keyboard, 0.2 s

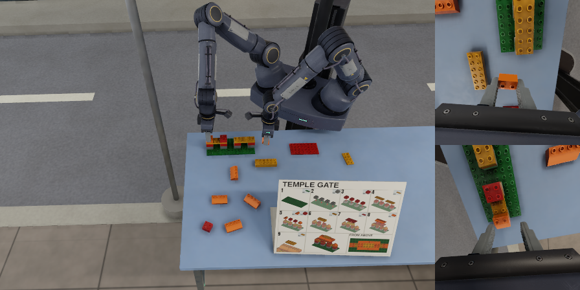R -61 1079 957, 0 100 0, -11 0 -99, 46. L 191 1097 941, 0 100 0, 14 0 99, 31. Base. Camera 1185, -2 77 64, 100 2 0

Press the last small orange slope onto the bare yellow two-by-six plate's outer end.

R> a1 r7 s18 e8 L> r1 x29
